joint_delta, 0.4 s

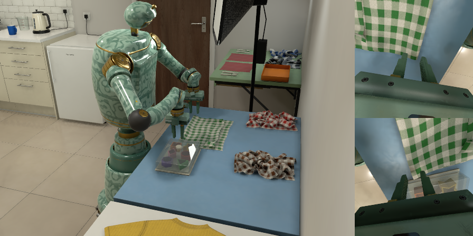R joints 58 47 -77 130 95 -115 30, 342 -176 831, 3 -1 -100, 100 -6 3, 30. L joints 41 33 -56 126 99 -140 30, 357 137 830, 5 -1 -100, -100 6 -5, 30. Torso joints 302. Base. Camera 737 -1626 1638, -24 87 -43, 97 25 -2

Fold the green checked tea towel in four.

R456497502479418537462501 L428489533490392536422501 B500500500
